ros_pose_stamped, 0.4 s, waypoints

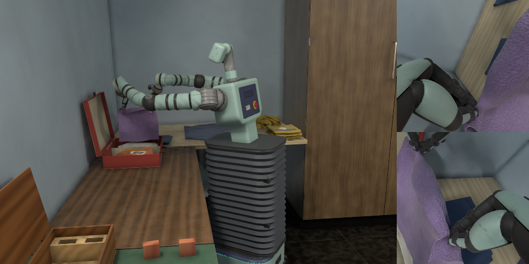R 576 107 276, 5 17 -98, 92 -40 -2, 0, tips 13 33 105, 18 41 105, 4 41 106. L 716 185 280, 30 -3 -95, -37 92 -15, 0, tips 12 -27 103, 17 -34 103, 4 -36 104. Base. Camera -837 1814 625, 51 -83 -23, -85 -52 -3
right_pose: {position: {x: 0.5757, y: 0.1069, z: 0.2755}, orientation: {x: -0.834, y: -0.545, z: -0.068, w: 0.058}}
right_gripper: {position: 0.0000}
right_thumb: {thumb_x: 0.0129, thumb_y: 0.0326, thumb_z: 0.1053}
right_index: {index_x: 0.0180, index_y: 0.0411, index_z: 0.1052}
right_middle: {middle_x: 0.0044, middle_y: 0.0412, middle_z: 0.1058}
left_pose: {position: {x: 0.7159, y: 0.1845, z: 0.2797}, orientation: {x: -0.198, y: 0.968, z: -0.047, w: 0.144}}
left_gripper: {position: 0.0000}
left_thumb: {thumb_x: 0.0119, thumb_y: -0.0270, thumb_z: 0.1030}
left_index: {index_x: 0.0172, index_y: -0.0343, index_z: 0.1025}
left_middle: {middle_x: 0.0040, middle_y: -0.0360, middle_z: 0.1039}
base: {forward: 0.0000, left: 0.0000, turn_left: 0.000}

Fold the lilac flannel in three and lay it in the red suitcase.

right_pose: {position: {x: 0.5868, y: 0.1023, z: 0.2287}, orientation: {x: -0.834, y: -0.545, z: -0.069, w: 0.058}}
right_thumb: {thumb_x: 0.0152, thumb_y: 0.0565, thumb_z: 0.0946}
right_index: {index_x: 0.0161, index_y: 0.0265, index_z: 0.0982}
right_middle: {middle_x: 0.0046, middle_y: 0.0338, middle_z: 0.1013}
left_pose: {position: {x: 0.7278, y: 0.1795, z: 0.2293}, orientation: {x: -0.197, y: 0.967, z: -0.066, w: 0.149}}
left_thumb: {thumb_x: 0.0158, thumb_y: -0.0512, thumb_z: 0.0926}
left_index: {index_x: 0.0146, index_y: -0.0202, index_z: 0.0936}
left_middle: {middle_x: 0.0043, middle_y: -0.0284, middle_z: 0.0992}
